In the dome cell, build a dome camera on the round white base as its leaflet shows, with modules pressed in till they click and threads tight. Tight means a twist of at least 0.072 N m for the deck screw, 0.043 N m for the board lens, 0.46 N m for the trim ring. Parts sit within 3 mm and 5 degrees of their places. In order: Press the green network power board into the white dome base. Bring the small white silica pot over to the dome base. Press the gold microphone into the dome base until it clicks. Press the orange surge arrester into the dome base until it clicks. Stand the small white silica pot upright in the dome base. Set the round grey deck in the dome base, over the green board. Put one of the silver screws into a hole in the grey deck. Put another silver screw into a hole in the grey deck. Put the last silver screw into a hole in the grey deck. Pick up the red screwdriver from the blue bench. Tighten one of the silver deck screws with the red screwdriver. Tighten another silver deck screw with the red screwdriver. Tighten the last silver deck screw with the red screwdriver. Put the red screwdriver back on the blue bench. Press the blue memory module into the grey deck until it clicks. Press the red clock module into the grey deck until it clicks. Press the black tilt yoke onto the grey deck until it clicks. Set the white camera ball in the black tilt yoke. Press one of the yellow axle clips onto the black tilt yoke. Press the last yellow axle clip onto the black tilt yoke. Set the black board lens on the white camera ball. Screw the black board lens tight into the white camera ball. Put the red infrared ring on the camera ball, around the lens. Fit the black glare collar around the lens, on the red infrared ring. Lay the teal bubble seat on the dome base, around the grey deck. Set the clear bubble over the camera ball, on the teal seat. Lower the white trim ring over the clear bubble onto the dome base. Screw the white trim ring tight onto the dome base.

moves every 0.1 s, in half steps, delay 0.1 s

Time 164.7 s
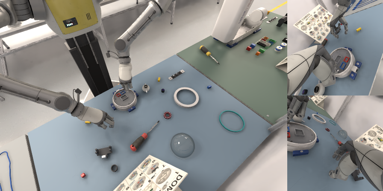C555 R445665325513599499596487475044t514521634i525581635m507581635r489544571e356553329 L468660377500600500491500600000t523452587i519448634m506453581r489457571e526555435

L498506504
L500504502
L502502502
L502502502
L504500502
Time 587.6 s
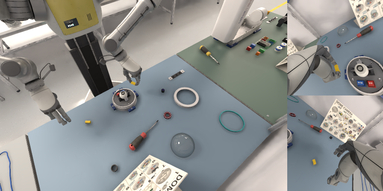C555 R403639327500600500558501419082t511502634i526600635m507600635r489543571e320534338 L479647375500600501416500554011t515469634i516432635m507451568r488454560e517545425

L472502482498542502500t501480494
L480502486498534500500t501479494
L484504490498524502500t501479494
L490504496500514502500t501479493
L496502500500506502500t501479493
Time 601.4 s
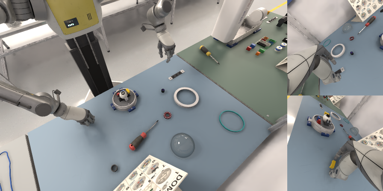C555 R418670331500600500600500495025t514522634i516579635m507547580r489543571e350545329 L525638414500600500442500581022t514476634i516422635m507453580r489457571e539529493

hold
hold
Rt500502500i500498500
Rt501505500i500495500
Ri500495500
Rt501504500i500495500
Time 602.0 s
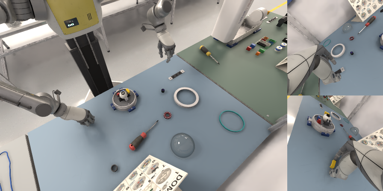C555 R418670331500600500600500495020t514525634i517576636m507547580r489543571e350545329 L525638414500600500442500581022t514476634i516422635m507453580r489457571e539529493

Rt501503501i500495500
Ri500495500
Rt501503500i500494500
Rt501505500i500494500
Rt500501500i500498500
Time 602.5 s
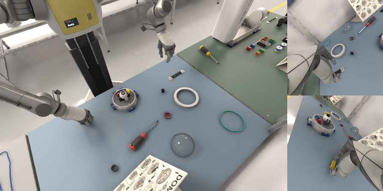C555 R418670331500600500600500495013t515529635i517570636m507547580r489543571e350545329 L525638414500600500442500581022t514476634i516422635m507453580r489457571e539529493

Rt501509498i501491497m500500499r500500499
Rt502518495i503483494m500500496r500500497
Rt502525492i503478491
Rt502524492i503479492m500500496r500500497
Rt502524492i503478492m500500497r500500497
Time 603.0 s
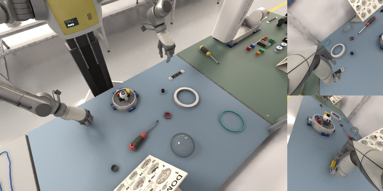C555 R418670331500600500600500495010t515531634i516567635m507547577r489543568e350545329 L525638414500600500442500581022t514476634i516422635m507453580r489457571e539529493

Rt502524492i504478492m500500497r500500497
Rt502524492m500500497r500501497
Rt502523493m500500497r500501497
Rt502523492m500500497r500501497
Rt502523492m500500497r500501497
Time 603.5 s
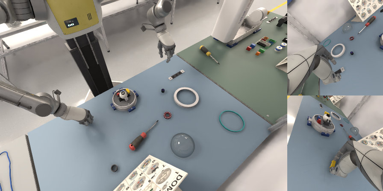C555 R418670331500600500600500495010t515531634i517568635m507547572r489544564e350545329 L525638414500600500442500581022t514476634i516422635m507453580r489457571e539529493

R500500502t502524492m500500497
Rt502523492m500501497r500501498
R500498502t502523493r500501499
R500498502t502523493r500501499
Rt502523493
Rt502523492
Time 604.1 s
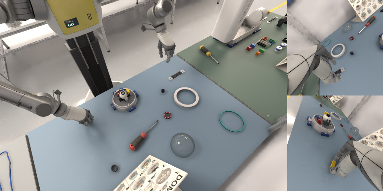C555 R419670331500600500600500495011t515531634i517568635m507548568r489546560e350545328 L525638414500600500442500581022t514476634i516422635m507453580r489457571e539529493

Rt502524492
Rt502524492
Rt502523493
Rt502523492
Rt502523492
Rt502523492
Rt502523493
R498494502t502523493
R498486502t502523493
R500468504t502523493
R504446506500502500500t502524492
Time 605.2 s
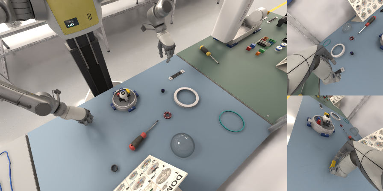C555 R418668331500600500600500495011t515531634i517568635m507548568r489546560e350544329 L525638414500600500442500581022t514476634i516422635m507453580r489457571e539529493

R516432516500512500500t502524492
R536430530500524500500t502524492
R554442544500534500500t502523493
R564458552500542500500t502523493
R570474554500548500500t502523492e522560484
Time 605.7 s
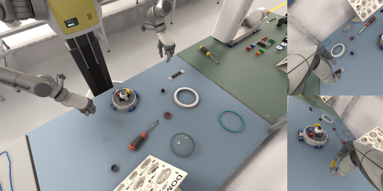C555 R427653338500600500597500476011t515531634i517568635m507548568r489546560e346537331 L525638414500600500442500581022t514476634i516422635m507453580r489457571e539529493

R574484556500550500500t502524492
R576488558498550498500t502524493
R576492558498548498500t502523493
R568494554498544498500t502523493
R560496548498540500500t502523492
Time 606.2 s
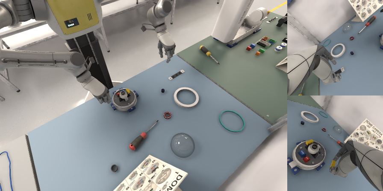C555 R447649352500600501577501436011t515531634i517568635m507548568r489546560e361551328 L525638414500600500442500581022t514476634i516422635m507453580r489457571e539529493

R550496540500532500500t502523492
R538496532500526500500t502523492e574512516
R526498522498518500500t502523492
R516498516498512500500t502523493
R508498508t502523493
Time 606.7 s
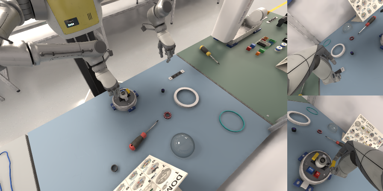C555 R458648360499600500559500419011t515531634i517568635m507548568r489546560e383556331 L525638414500600500442500581022t514476634i516422635m507453580r489457571e539529493

Rt502523493
Rt502523493
Rt502523492
Rt502524492
Rt502524492
Rt502523493
Rt502523493
Rt502523493
R496498500t502523492
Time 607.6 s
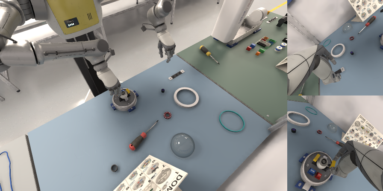C555 R459648361500600500558500418011t515531634i517568635m507548568r489546560e385557332 L525638414500600500442500581022t514476634i516422635m507453580r489457571e539529493

Rt502523492
Rt502523492
Rt502523493
Rt502523493
R496502500500502500500t502523493
R498512500500504498500t502523493
R498524500500506498500t502523493
R498524500t502523492
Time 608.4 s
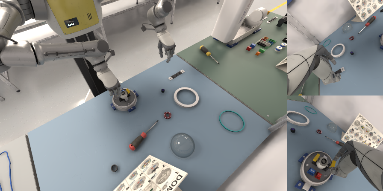C555 R459650361500600500556500417011t515531634i517568635m507548568r489546560e386559332 L525638414500600500442500581022t514476634i516422635m507453580r489457571e539529493

R498518500t502523492
R498512502t502523492
R496510502t502523493
Rt502523493
Rt502523493
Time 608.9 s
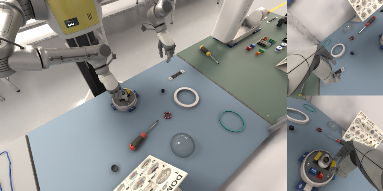C555 R459654360500600500555500417011t515531634i517568635m507548568r489546560e386561332 L525638414500600500442500581022t514476634i516422635m507453580r489457571e539529493

Rt502523493
Rt502523493
Rt502523493
Rt502523493
Rt502527490i504473489
R496506502t504536485i506465483
R496510502t504537484i507464482
R496512502t504537484
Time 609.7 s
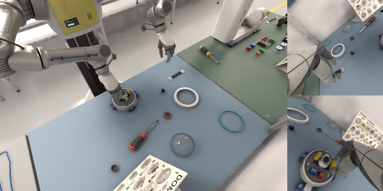C555 R459655360500600500555500417010t515532634i517568635m507548568r489546560e387562332 L525638414500600500442500581022t514476634i516422635m507453580r489457571e539529493

R496516500t504536484
Rt504536484
R496514500t504536484
Rt503536485
Rt504536485
R496514502t504537485
Rt504537484
R496512502t504537484
R496508500t504537484
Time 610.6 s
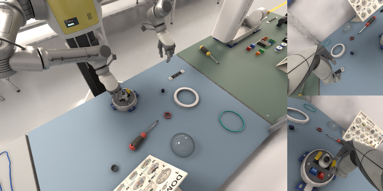C555 R459655361501600500555499417010t516532634i516568635m507548568r489546560e387562332 L525638414500600500442500581022t514476634i516422635m507453580r489457571e539529493

R496502500t504537484
R496496502t504537484
R496492502t504537484
Rt504537484
Rt504537484
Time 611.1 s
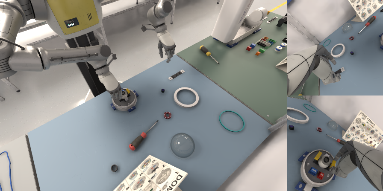C555 R459654360500600500555500417010t515532634i516568635m507548568r489546560e387562332 L525638414500600500442500581022t514476634i516422635m507453580r489457571e539529493

Rt504537484
Rt504537484
Rt504537484
Rt504537484
Rt503529489i505472488
R496498502t501510497i502490497
R496500502t500499500i499500500
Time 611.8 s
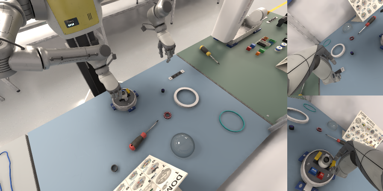C555 R459654360500600500555500417010t515532634i518568636m507548568r489546560e387562332 L525638414500600500442500581022t514476634i516422635m507453580r489457571e539529493

Ri499500500
Rt500499500i499500500
Rt500499500
Rt500497500i500501499
Rt499494500i500506499m500499503r500499503
Ri500508499m500500505r500498506
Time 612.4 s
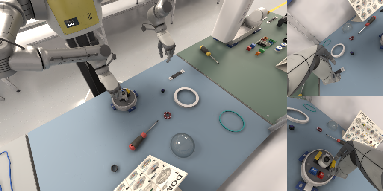C555 R459654361500600500555500417015t515528634i516572635m507548568r489546560e387562332 L525638414500600500442500581022t514476634i516422635m507453580r489457571e539529493

Ri500506500m500500506r500498508
Rt500499500i500501500m500500507r500498507
Rm500500506r500499505
Rm500499505 Lt499503501i501495501m499500505
Rm500500502 Lt498514502i502485502m498496522
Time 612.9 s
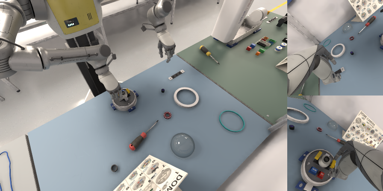C555 R459655361500600500555500417022t514524634i516577635m507548578r489543570e387562332 L525638414500600500442500581023t514477634i516421636m507453581r489457571e539529493

Rm500500502r500500501 Lt496525501i505474501m497474545
Rm500500501 Lt496528499i505475500m499449549
Lt497521498i506482498m501440532
Lt498511498i505490498m502461510
Lm502480500
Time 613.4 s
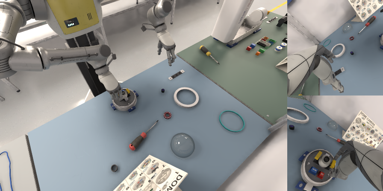C555 R459655361500600500555500417022t514524634i516577635m507547580r489543571e387562332 L525638414500600500442500581101t509509633i524389635m506394636r489457571e539529493

hold
L498500498t500498501i500501501m500502500
R496488502 L496510482500496500500t501494501i500505501m500508500
R494476500 L494524462500490500500t501491501i500508501m500511500
R486466492 L492540436500484500500t502490500i500509500m500511500
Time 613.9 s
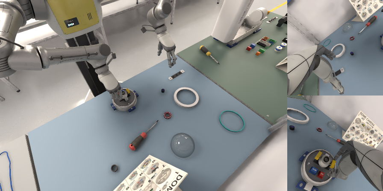C555 R458652361500600500555500417022t514524634i516577635m507547580r489543571e386560332 L525641410500600500439500579095t509505634i525393636m507396635r489457571e540531487

R474460482 L490552416500480498500i500510500m500511500
R446462468 L488554412500478498500i500509500m500511500
R422470454500498500500 L488548422500480500500t500498499i500509500m500511500
R406476446 L490538438498482500500t501495500i500510500m500511500
R400478444 L492528452498486498500t501491500i500509499m500511500
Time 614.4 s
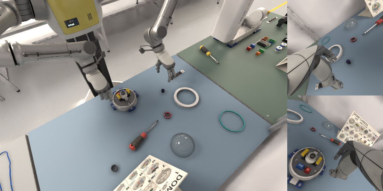C555 R446645353501600500556499417022t514524634i516577635m507547580r489543571e373553329 L523653391499600501427499568072t511497634i525407636m507412636r489457571e539541464

R398482442502498502500 L494518468498492498500t502490500i500509500m500511500
R400484442 L496510482498496498500t502489500i500510500m500505500
R402486442 L500504492t502489500i500510500m500504500
R406488446500498500500e382472526 Lt502489500i500505500
R416488452 L500498502500500500500t499500500
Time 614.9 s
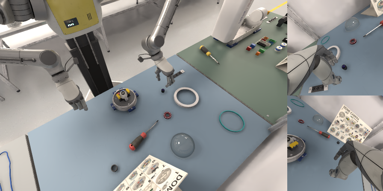C555 R420641337500600500557500418022t514524634i516577635m507547580r489543571e339545330 L523657385500600500423500564043t513481634i525422636m507423636r489457571e537546455

R430488460 Lt500490499i500507499m500506498r500500499
R446492468 Lt500499500i500502500m500500499r500499500
R458494476 L500500502t501496500m500499500r500499500
R472496484 Lt500499500r500500501
R482496490
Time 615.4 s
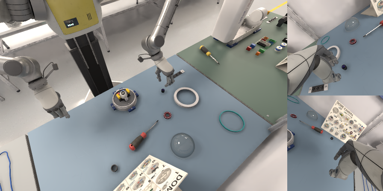C555 R404639328500600500558500418022t514524634i516577635m507547580r489543571e317541337 L522657385500600500423500564034t514476634i525425636m507425635r489456571e537547454

Lt500499500
hold
hold
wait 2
R502498504 L502498504
hold
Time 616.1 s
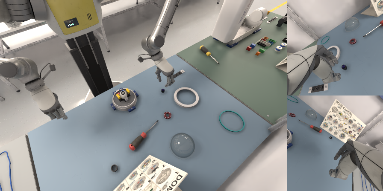C555 R403639327500600500558500418022t514524634i516577635m507547580r489543571e315541338 L522657385500600500423500564034t514474634i525425636m507424635r489457572e537547454

hold
hold
L496514488
L496532474
R500498502 L496544474
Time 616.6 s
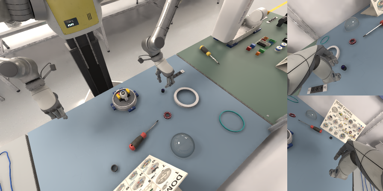C555 R403638327500600500558500418022t514524634i516577635m507547580r489543571e315541338 L522659383500600500423500564034t514474634i525425636m507424635r489457572e537547453

R500498502500498500500 L498544484
L498534494
L498522502498498500500
L498510504
hold
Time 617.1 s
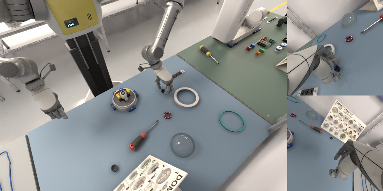C555 R403638327500600500558500419022t514524634i516577635m507547580r489543571e315541338 L522669380500600500423500563034t514474634i525425636m507424635r489457572e535556448

hold
Lt500499500i500502500m500501500
Lt501496500i500506500m500505500
hold
Lt501496500i500506500m500505500
Lt501497500i500506500m500505500
Lt500497500i500506500m500505500
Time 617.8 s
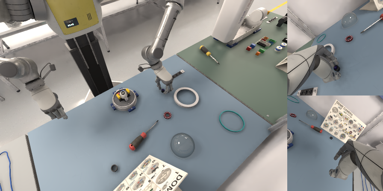C555 R403638327500600500558500419022t514524634i516577635m507547580r489543571e315541338 L522669380500600500423500563024t515470634i525431636m507429635r489457572e535556448

Lt500497500i500506499m500505500
Lt501497500i500506499m500505500
Lt500499500i500502500m500505500
Lt500501500i500501500m500505500
Lm500505500
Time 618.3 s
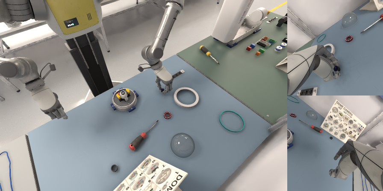C555 R403638327500600500558500419022t514524634i516577635m507547580r489543571e315541338 L522669380500600500423500563015t515468634i526437636m507437635r489457572e535556448

L500500502t501494499i499504499m500501499r500500499
Lt501488497i499505498m500502498r500500497
Lt501491498i500503499m500500499
Lt501491498i500504499m500502499r500500497
Lt501491498i499506498m500504498r500500497
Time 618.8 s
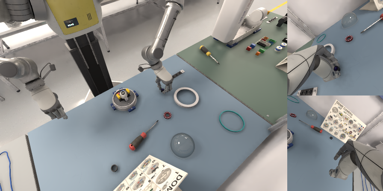C555 R403638327500600500558500419022t514524634i516577635m507547580r489543571e315541338 L522669380500600500423500563013t516467634i526438635m507438635r489456569e535556448

Lt501491498r500500497
Lt501490498i498507498m499505498r500500497
Lt501489497r500500497
L500496502t501489497r500499497
L500490502t501489497i499507497r500499497
